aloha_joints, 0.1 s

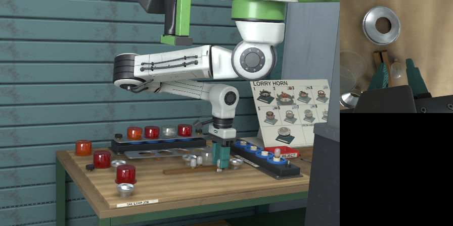R joints -50 82 115 134 -67 -78 -2, 570 -61 43, 0 0 -100, -100 -7 0, 34. Torso joints 483. Base. Camera -745 737 511, 89 -41 -20, -41 -91 5
[-0.880, 1.434, 2.001, 2.343, -1.169, -1.366, -0.029, 0.36, 0.483, 0.000, 0.000, 0.000]

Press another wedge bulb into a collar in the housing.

[-0.880, 1.435, 2.001, 2.343, -1.169, -1.366, -0.029, 0.10, 0.483, 0.000, 0.000, 0.000]
